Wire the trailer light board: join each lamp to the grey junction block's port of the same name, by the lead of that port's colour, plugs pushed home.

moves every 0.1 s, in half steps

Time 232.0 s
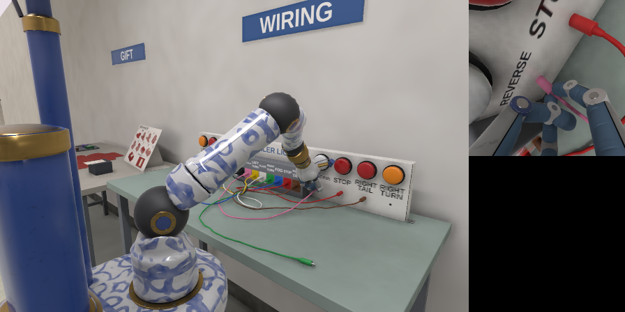C513 R579594516549575545445566449018t500526611i511509646m493509645e525514417

R495506493
R496504495
Ri485497493
Ri485499493m515496492
Rm515497492
Ri503503499m498502499
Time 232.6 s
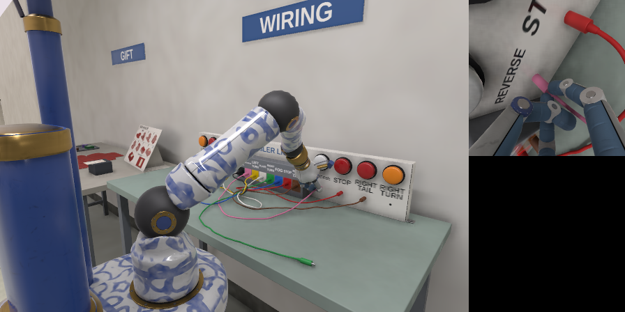C513 R578594515549575545445567449014t500526611i510505645m493504644e525513417

Ri512507499m488507499
Ri512507498m488507498
Ri513507499m488507498
Ri501501502m496502502
Ri496498503m502499504
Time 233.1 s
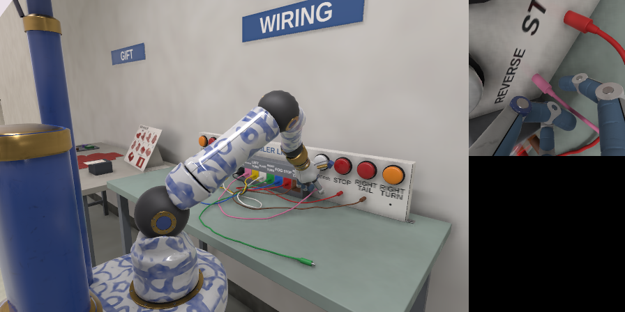C513 R578594515549575545445567449033t500526611i522512645m480512643e525513416

Ri493497503m504497504
Ri494497501m504497502
hold
hold
R489482489i499500500e494488485
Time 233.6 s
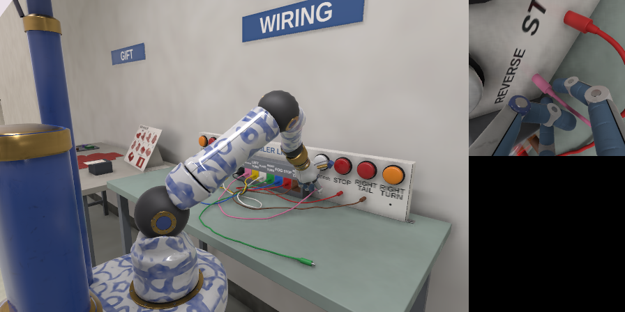C513 R578594515549575545445567449025t500526611i515508647m484509647e525513416

R475464476e484468472
R461450462e470450463
R451448455e458442457
R446454449e451440453
R445460445e445442456
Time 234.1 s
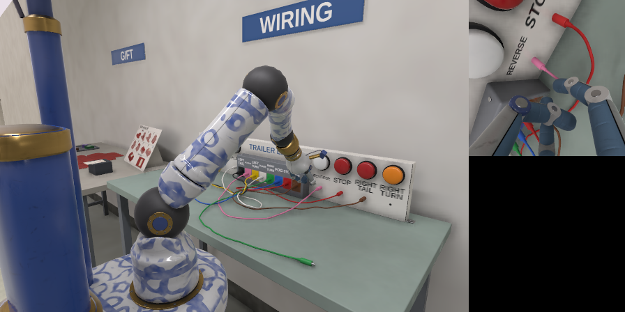C513 R567582503549574545446567450025t500526611i515509647m485509647e516500407

R449470450e448450463
R459478458e456464471
R476488478
hold
hold
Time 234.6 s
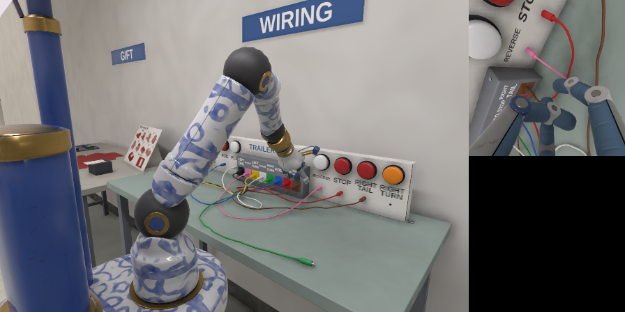C513 R560578496549574545445567449024t500526611i515509647m485509647e506492400

hold
B500499500
B500492500
B501481500
R503500497 B502472500
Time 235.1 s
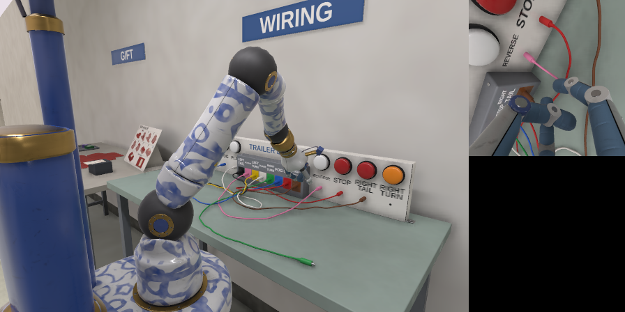C513 R564578494549575545445567449024t500526611i515509647m485509647e509492398

B502473500
B501485500
hold
hold
hold
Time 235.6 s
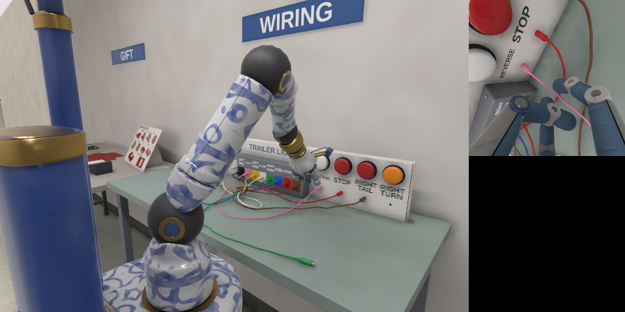C513 R568578490549575545445567449024t500526611i515509647m485509647e515492394

hold
hold
hold
hold
R490502480500504500500
R480504461500512500500
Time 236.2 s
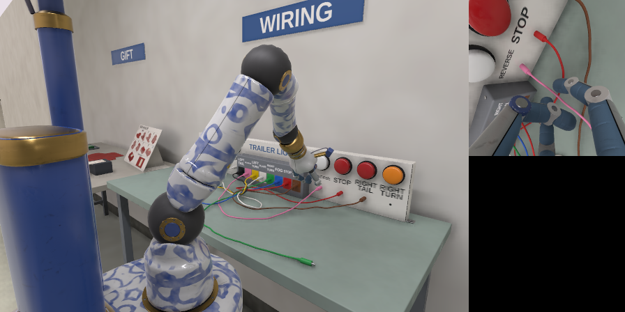C513 R568578489549575545445567450024t500526611i515509647m485509647e514491394

R472504449500522500500
R470506448500532500500
R469508446500538500500
R469508446500538500500
R469508446500538500500
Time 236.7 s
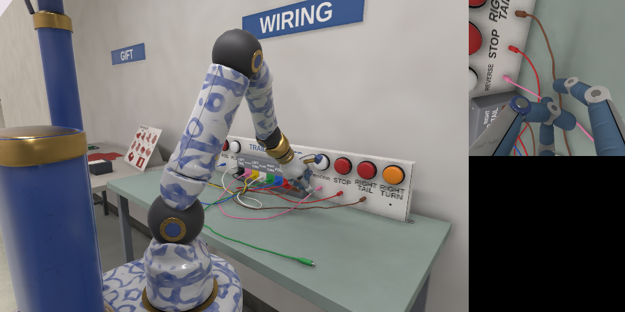C513 R560580474560574530433567467024t500526611i515509647m485509647e500484394

R469508446498540501500
R469508446498540501500
R470508448498538501500
R471508445500538500500e486496502
R469506446500538500500
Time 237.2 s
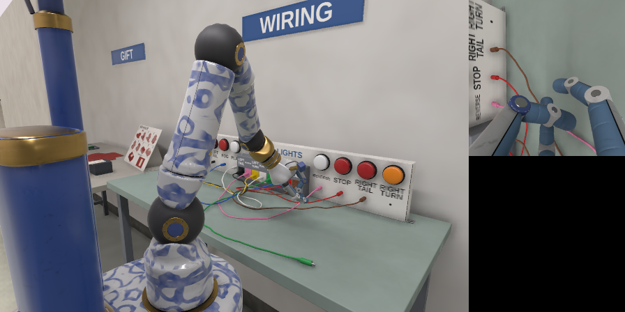C513 R553582459567574508426567492024t500526611i515509647m485509647e493482395

R471508445499540503500
R470508448499540503500
R471508445498540501500
R471508445498538501500
R472508447498538501500
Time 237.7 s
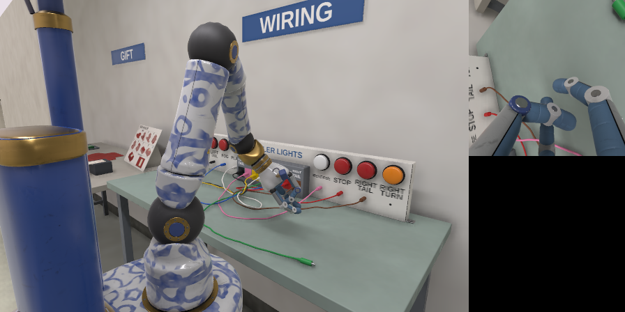C513 R545584444565574484428567518024t500526611i515509647m485509647e489481396

R472508447501538502500
R472508447501538502500
R471508445498540501500
R473512446498540501500
R476518447498538501500
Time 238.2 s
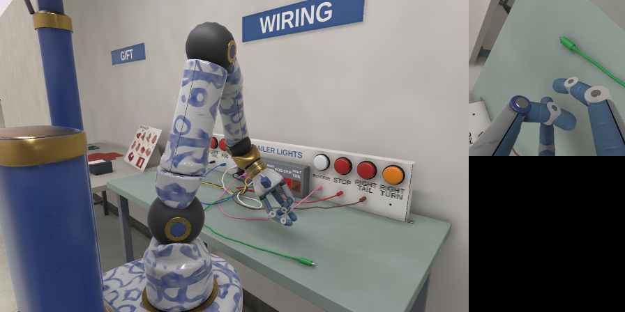C513 R537586429556574463438567541024t500526611i515509647m485509647e489481397

R484528450500538500500
R493538457501536502500e558518511
R503544471501528502500e566524514
R508542482500518500500
R505526491
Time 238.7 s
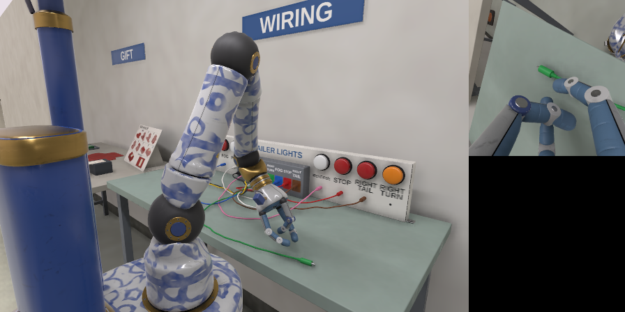C513 R536596419544574449452567557024t500526611i515509647m485509647e501486400

hold
R500500500
hold
R502502499
R510512487499502503500
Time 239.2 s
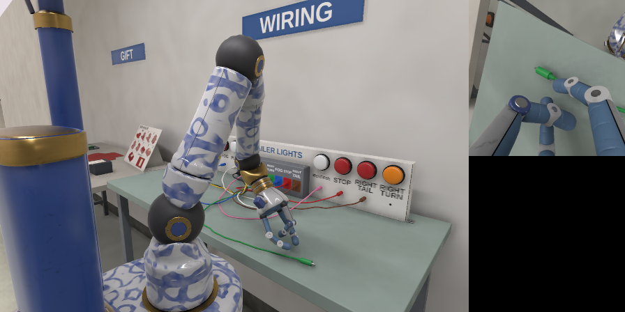C513 R536597418544574449452567557024t500526611i515509647m485509647e503486400

R519524477499504503500
R521530478500504500500
R515530483
R509526490
R504522494500500500500
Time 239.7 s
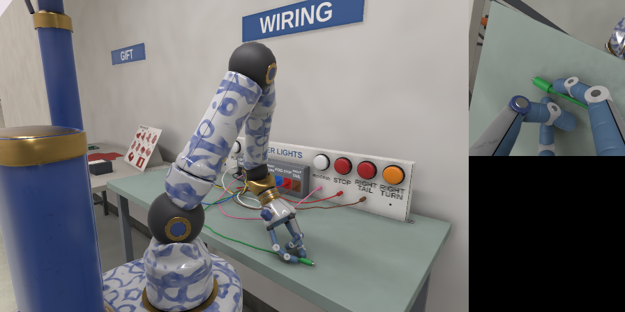C513 R540604414542574448453567558023t500526611i515508646m485508646e509490401

R501512497
Ri502506502m500505502
Ri504510504m499510504
Ri505515505m498514505
Ri506519506m497519505
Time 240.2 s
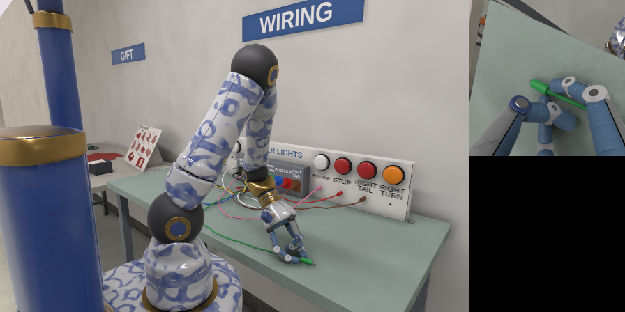C513 R540605414542574448454567558020t500526611i514505645m487505646e510490402

Ri483497493m516498494
Ri476493487m525493486
Rm523493486
Ri483498491m518497490
Ri483500492m517500491
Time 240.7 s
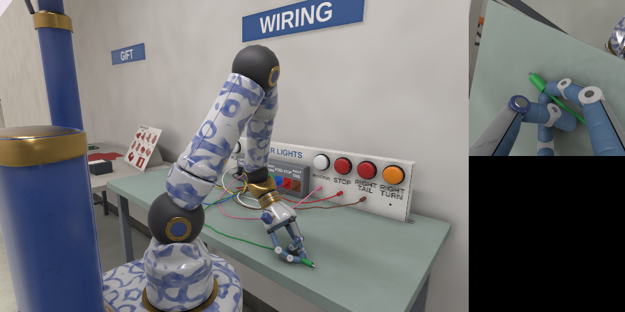C513 R540605413542574448453567558013t500526611i509502644m492502644e511491402

hold
hold
hold
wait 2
R499478503500496500500
R495452504500488500500
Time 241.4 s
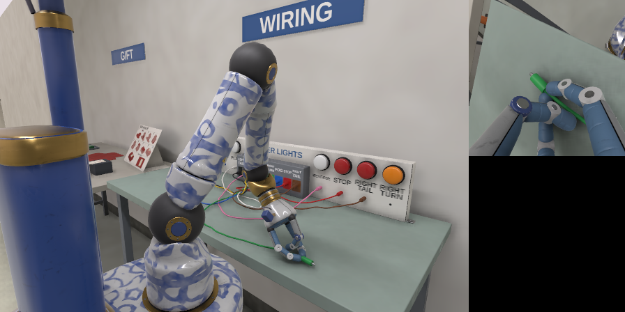C513 R540603414543574449452567557013t500526611i509503644m492503644e509489401

R496430506500476500500
R503422512500468500500
R522432521498464501500
R543448530498460501500
R563470537499460503500
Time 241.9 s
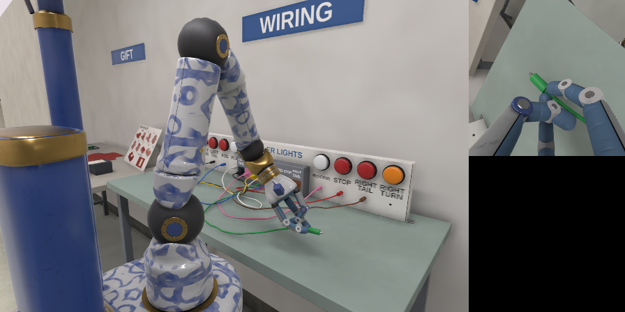C513 R546586420556575464436566539013t500526611i509503644m492503644e486480393

R570488538500460500500
R575498541500460500500
R572500539500460500500
R575500541500460500500e540510488
R574502539502460499500
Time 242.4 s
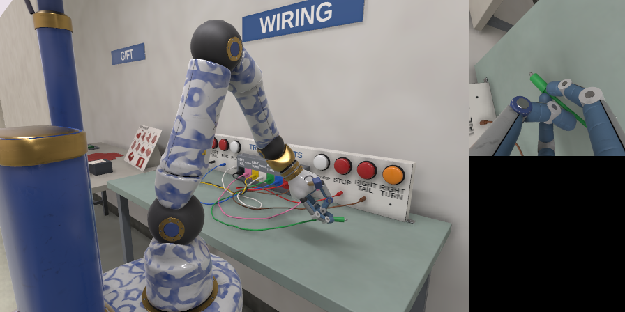C513 R566586431564575485426566514013t500526611i509503644m492503644e492481392

R576502538502460499500
R575502541500460500500
R575502541500460500500
R577502540502460499500
R576500538502460499500
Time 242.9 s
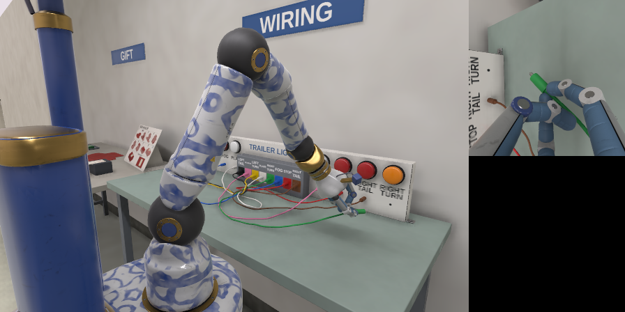C513 R585586442565576509425565487013t500526611i509503644m492503644e504485389

R574502539503460501500e560528478
R576502538501460502500e567536473
R577504540501460502500e570544471
R576508542500460500500e577556466
R573512541502460499500
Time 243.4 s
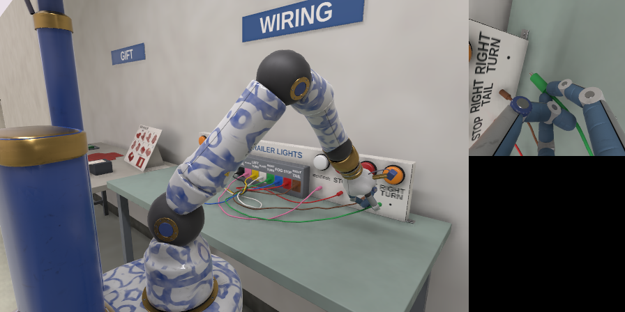C513 R605587454556577531434564460013t500526611i509503644m492503644e521496382

R568524539503460501500
R561534538503464501500
R546540533503474501500
R530536526502484499500
R515524515
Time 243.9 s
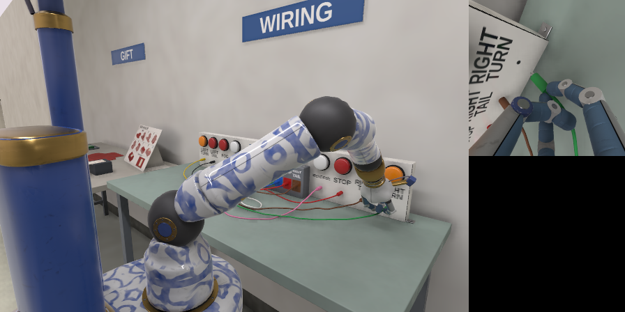C513 R617594463547577544445564446013t500526611i508503644m492503644e540516376

hold
hold
hold
hold
R506498504504498498500
R513494510506496498500
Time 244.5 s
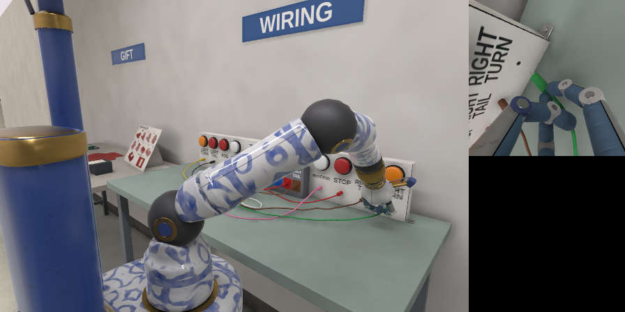C513 R617595463547576545446565447013t500526611i508503644m492503644e541517376

R518494512506496498500
R517494515504496498500
R512500513
R509502511
R506504510
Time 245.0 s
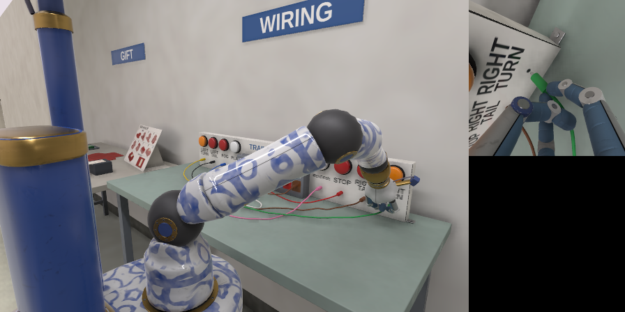C513 R621594467547574548448567447013t500526611i508504644m492503644e543521377

R506502510
R509498511
R512494513
R512492514
R516494517
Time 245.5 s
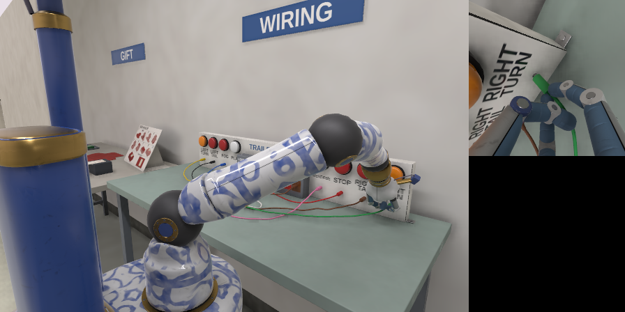C513 R623594469547574548448567447015t500526611i508507645m491506645e545523379

R517494519
R517496521
R513498516
hold
hold
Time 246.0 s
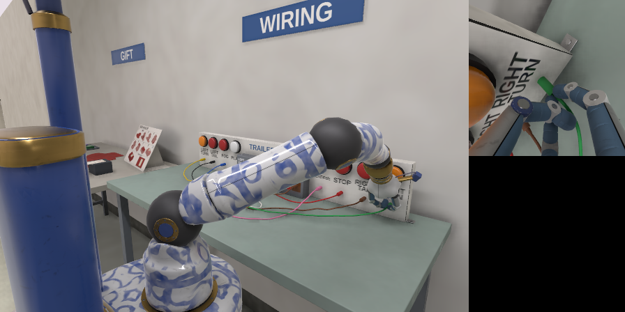C513 R625593471546575548447566447021t500526611i508513646m492512645e546525381

hold
R503502507
R499504503
R495506498
R493504494
hold
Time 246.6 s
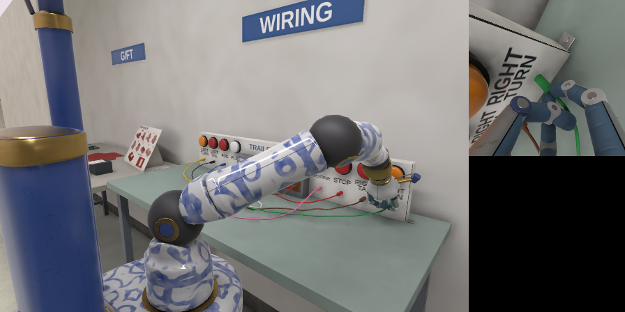C513 R624594470547574548448567447015t500526611i509507645m492507645e545524380

R497500499
hold
hold
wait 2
Ri510506499m488507499
Ri512507498m488507498
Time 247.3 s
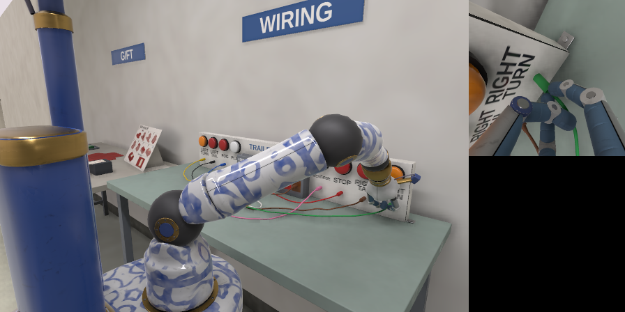C513 R624594470547574548448567447015t500526611i510506645m492506644e545523380

Rm488507498
Ri508504501m492504501
Ri499499503m500499503
Ri496497503m503497504
hold
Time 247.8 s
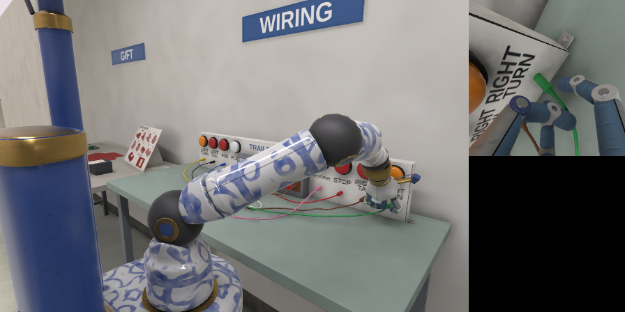C513 R623594470547574548448567447030t500526611i519511646m481511645e545523380

Ri496497501m504497502
Rm502498500
hold
hold
hold
R489484489
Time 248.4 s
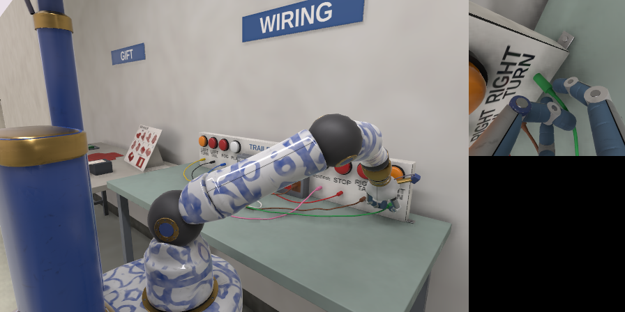C513 R623594470547574548448567447024t500526611i515508647m485508646e545523380

R477466477
R463452463
R453448454
R446448447e452448442
R442450442e447452440
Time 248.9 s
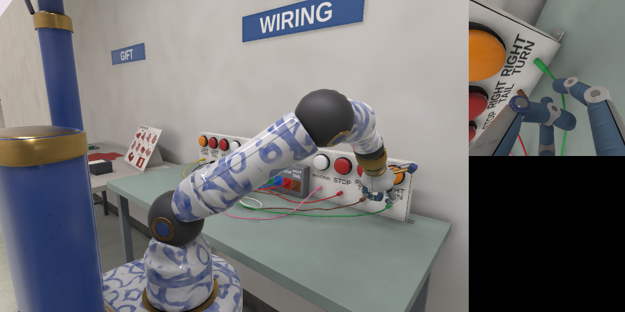C513 R614582460547574548448568448024t500526611i515508647m485508646e535511369

R442456444e442456444
R446460449e445462449
R453468454e451472455
R462474461
R478484479
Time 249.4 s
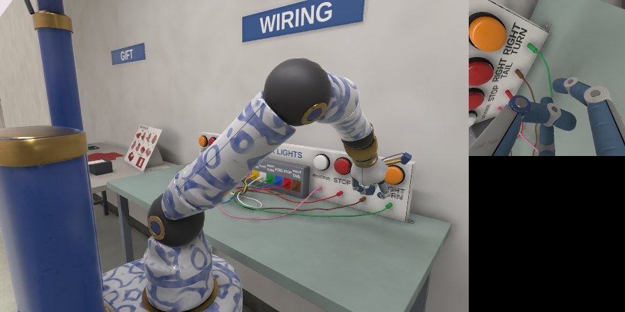C513 R601572447547574548448568448024t500526611i515508647m485508646e521502357

R492494492
hold
hold
R486480486t500484521i498499500m502499501
R472460473t500456536i503502500m497502501
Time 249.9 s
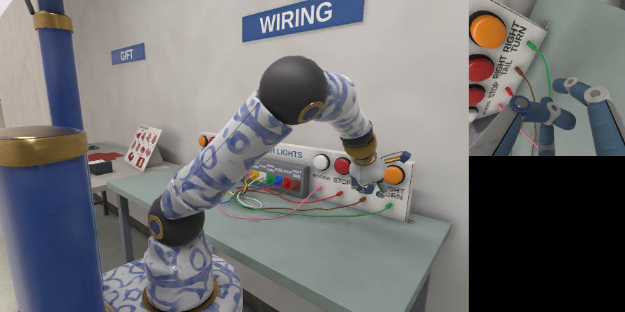C513 R599570445547574548448567447022t500523615i515508647m485508646e519501355

R464452465t500453531i508505499m492505500e464496454
R467454466t500459516i513508500m487508500e471506449
R468454465t500472504i516509500m485509500e467504455
R468454470t500478501i517509500m484509500e470506458
R480472482t500480500i517509500m484510500e484508472
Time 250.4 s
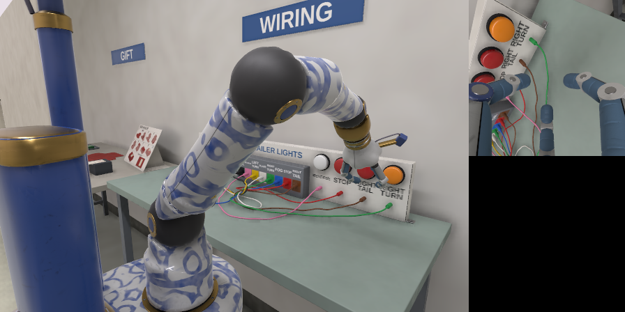C513 R590558436547574548448568447054t500465647i530517647m470517647e510500344

R494490492t500481500i517510500m483510500e497506488
Rt500482500i517510500m483510500e501504497
R500500500t500482500i516510500m483510500
Rt500482500i516510500m483509500
Rt500482500i516510500m484509500
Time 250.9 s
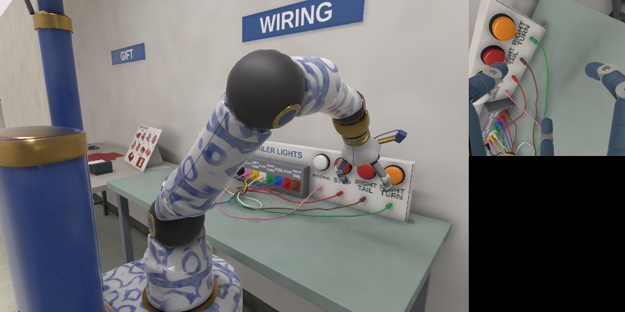C513 R589557435547574548448567447111t500436647i555532647m445532647e509501342

Rt500485500i516509499m484509499
Rt500490500
Rt500493500
Ri502501500
hold
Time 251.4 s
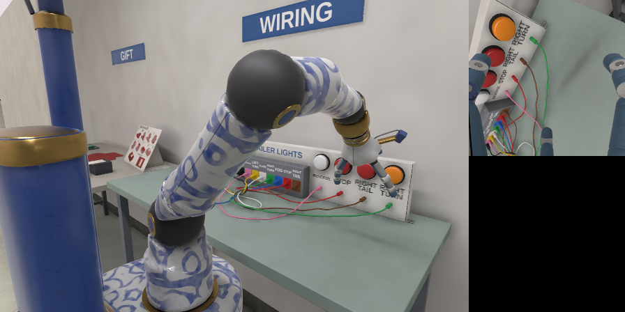C513 R589557435547574548448567447142t500418647i571541646m429541646e509501342

hold
hold
hold
hold
hold
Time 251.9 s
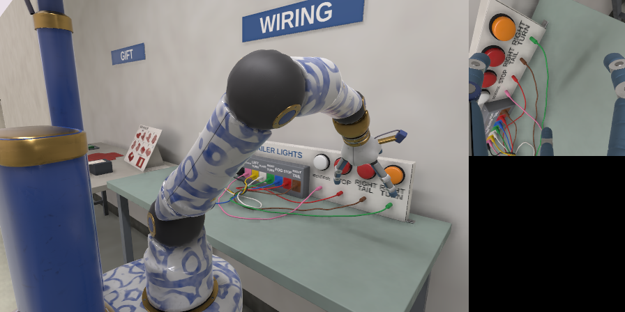C513 R589557435547574548448567448142t500418647i571541646m429541646e509501342

hold
hold
hold
hold
hold
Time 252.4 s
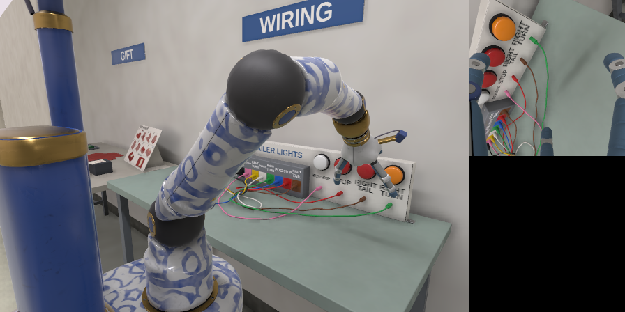C513 R589557435547574548448567447142t500418647i571541646m429541646e509501342

done
